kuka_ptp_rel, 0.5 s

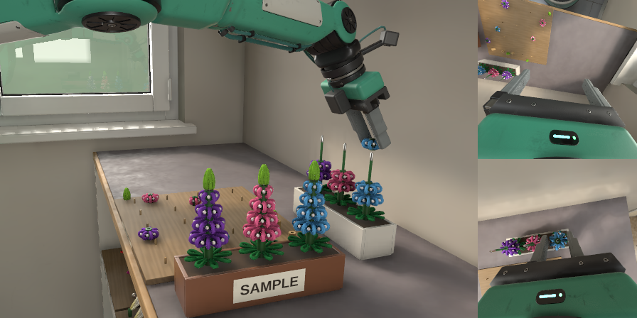R joints 104 41 -111 67 -93 58 29, 831 -390 207, 49 -6 -87, -3 -100 6, 39. L joints 118 18 -91 72 -67 104 -123, 626 61 431, 0 0 -100, 0 100 0, 110. Torso joints 602. Base. Camera 316 -996 358, 38 89 -25, 92 -39 2

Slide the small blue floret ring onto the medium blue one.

R: PTP_REL {A1 -3.24, A2 -0.01, A3 -0.52, A4 0.15, A5 -1.88, A6 -3.25, A7 1.53}
R: GRIP(0.0)
